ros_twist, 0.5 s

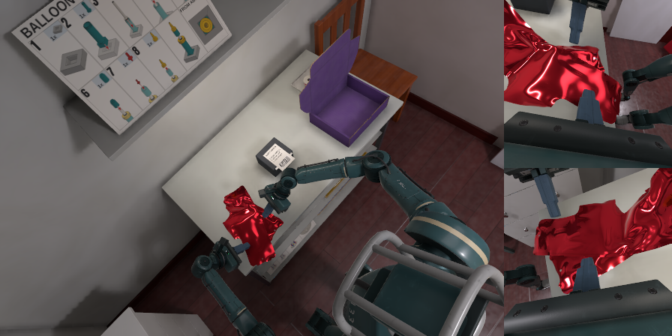R 557 -30 42, 13 65 -75, 98 -19 1, 0. L 529 115 43, -13 -73 -67, -98 18 -1, 0. Base. Camera 162 118 1247, 43 -19 -88, -71 -67 -20

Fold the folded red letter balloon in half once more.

right_twist: {linear: {x: -0.015, y: -0.019, z: -0.052}, angular: {x: 0.00, y: 0.01, z: -0.03}}
right_gripper: {position: 0.000}
left_twist: {linear: {x: -0.009, y: -0.005, z: -0.055}, angular: {x: 0.00, y: -0.01, z: 0.11}}
left_gripper: {position: 0.000}
cmd_vel: {linear: {x: 0.000, y: 0.000}, angular: {z: 0.000}}
